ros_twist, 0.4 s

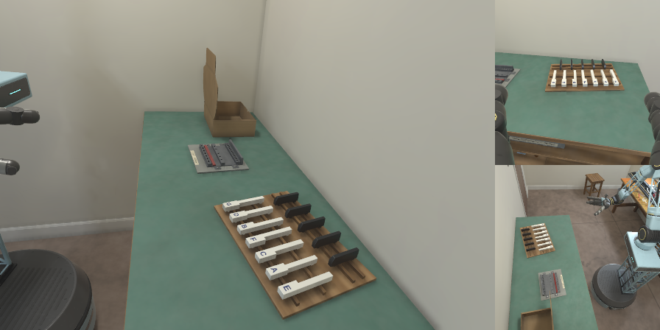R 479 -354 336, 92 32 -22, 32 -95 -4, 152, tips 0 -93 176, 30 124 158, 0 90 178, -30 124 158. Base. Camera 795 -815 555, 11 87 -47, 99 -8 10

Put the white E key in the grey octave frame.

twist: {linear: {x: 0.000, y: 0.000, z: 0.000}, angular: {x: 0.00, y: 0.00, z: 0.00}}
gripper: {position: 0.152}
thumb: {thumb_x: 0.000, thumb_y: 0.000, thumb_z: 0.000}
index: {index_x: 0.000, index_y: 0.000, index_z: 0.000}
middle: {middle_x: 0.000, middle_y: 0.000, middle_z: 0.000}
ring: {ring_x: 0.000, ring_y: 0.000, ring_z: 0.000}
cmd_vel: {linear: {x: 0.021, y: 0.000}, angular: {z: -0.055}}
